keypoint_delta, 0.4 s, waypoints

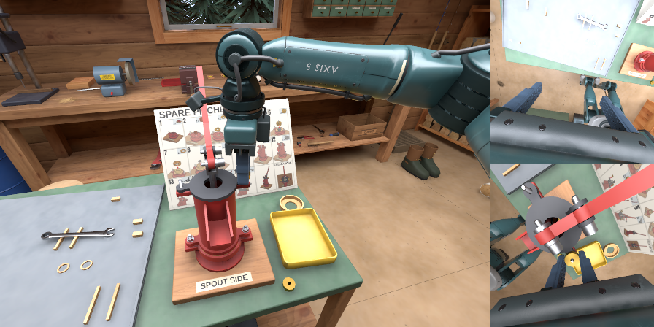R -3 261 349, 1 100 0, 8 0 100, 25. L -443 109 145, 0 100 0, 98 0 20, 110. Base. Head -11 34. Camera 506, 0 57 82, 100 0 0

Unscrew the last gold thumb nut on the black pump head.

R499500500531499519469500482 L500500500 B500500500 E500500
